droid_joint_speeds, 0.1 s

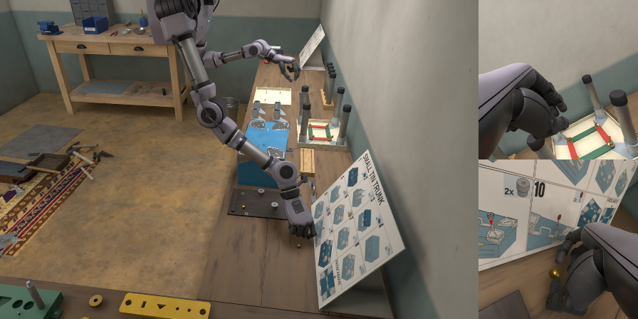R joints 16 13 42 -27 -38 73, 490 -483 802, 0 0 -100, 57 -82 0, 13, tips 16 26 108, 23 66 110, 5 44 75, -11 40 67, -27 38 60. L joints -20 16 130 23 -44 8, 439 258 1083, 41 -28 -87, -90 4 -44, 7, tips 15 -36 124, 21 -58 126, 5 -58 125, -11 -40 66, -27 -38 60. Torso joints 637. Base. Camera 388 -1298 1623, -11 83 -55, 99 13 0

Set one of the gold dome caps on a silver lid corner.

[0.05, -0.01, -0.17, -0.10, 0.10, 0.10, 0.86, 0.000, 0.000, 0.000, 0.000, 0.000, 0.000, 0.000, 0.000, 0.000, 0.000, 0.000, 0.000, 0.000, 0.000, 0.000, -0.01, 0.01, 0.00, 0.00, 0.01, 0.01, 0.93, 0.000, 0.000, 0.000, 0.000, 0.000, 0.000, 0.000, 0.000, 0.000, 0.000, 0.000, 0.000, 0.000, 0.000, 0.000, 0.000, 0.000, 0.000, 0.00]
